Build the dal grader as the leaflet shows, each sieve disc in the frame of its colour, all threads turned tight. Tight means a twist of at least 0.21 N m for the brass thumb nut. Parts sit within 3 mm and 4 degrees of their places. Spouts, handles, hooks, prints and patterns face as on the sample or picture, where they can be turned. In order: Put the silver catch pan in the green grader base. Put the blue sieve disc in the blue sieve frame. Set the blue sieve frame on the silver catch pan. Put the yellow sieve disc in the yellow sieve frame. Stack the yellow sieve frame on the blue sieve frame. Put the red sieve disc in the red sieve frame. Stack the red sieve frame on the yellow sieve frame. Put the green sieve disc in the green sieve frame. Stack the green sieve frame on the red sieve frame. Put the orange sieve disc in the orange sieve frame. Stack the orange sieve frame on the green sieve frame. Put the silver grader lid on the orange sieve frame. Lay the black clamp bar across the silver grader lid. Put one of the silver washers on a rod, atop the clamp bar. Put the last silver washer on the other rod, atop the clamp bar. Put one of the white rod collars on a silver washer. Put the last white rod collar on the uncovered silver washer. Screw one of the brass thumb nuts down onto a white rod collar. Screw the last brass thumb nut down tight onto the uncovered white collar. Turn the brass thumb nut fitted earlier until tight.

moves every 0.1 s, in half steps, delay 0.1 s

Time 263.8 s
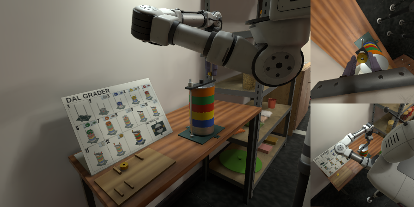C518 R564535454500600500530500405036e495481395

hold
hold
hold
hold
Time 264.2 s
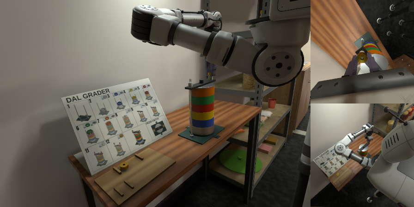C518 R564535454500600500530500405028e495481395

R500500500500510500500
R500500500500534500500
R500500500500562500500
R502500500500586500500
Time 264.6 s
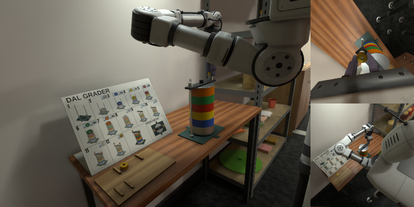C518 R564535454500600500513500401027e494484396

R502500500498602500500
R502500500498606500500e495542520
R502500498498608500500e499518510
R500500498498608500500e498506502
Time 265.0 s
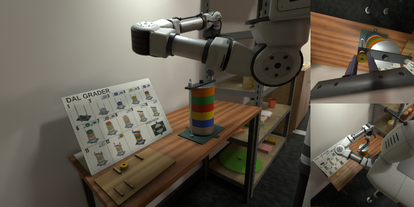C518 R564535454500600500442500418027e493492400

R500500498498608500500e500498500
R500500498498606500500e500498500
R500500496498606502500e502494500
R500500496498608502500e500498500
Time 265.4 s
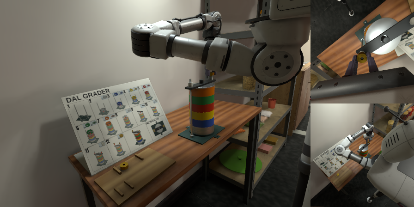C518 R564535455500600500401500485027e493492400

R498500496498608502500e500496498
R498500496498608502500e500498500
R498500496498608502500e500494498
R498502496500608502500e502494498
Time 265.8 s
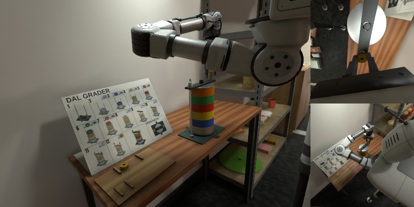C518 R564535454500600500421500561027e493492400

R496502498500606502500e500506502
R496502498500606502500e500502500
R496502498500608502500e500502500
R496502498500608502500e500494496
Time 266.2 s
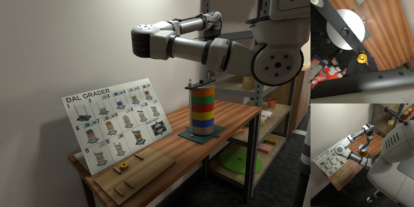C518 R564535454501600500489500599027e493493400

R496502500500606502500e500498498
R494502500500606502500e502492496
R496502500500608502500e500504502
R496502500500608502500e500498500
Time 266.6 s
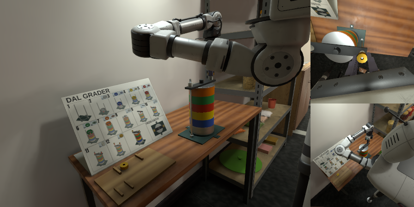C518 R564535454501600500564500577027e493493400

R496502502500606502500e500502502
R496502502500606502500e502492498
R496502502500606502500e500504502
R498502502500608502500e499522510
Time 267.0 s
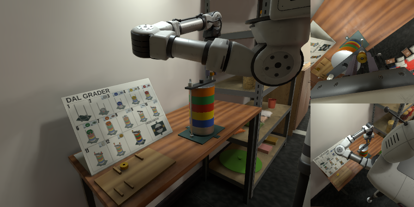C518 R564535454501600500600499507027e493493400

R498502502500602502500
R498502502500584500500
R500502502500560500500e501520510
R500502502500530500500
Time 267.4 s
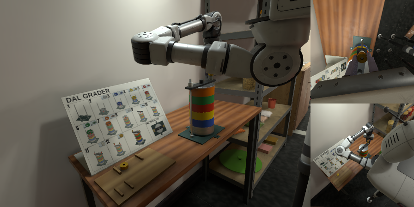C518 R564535454500600500582500442027e493500403

hold
hold
R500500500500500500500
hold
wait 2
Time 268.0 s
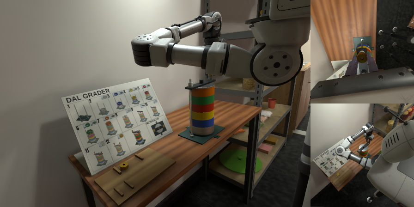C518 R564535454500600500577500436027e493500403

R500500500500500500510
R500500500500500500509
hold
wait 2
R500500502500482500500
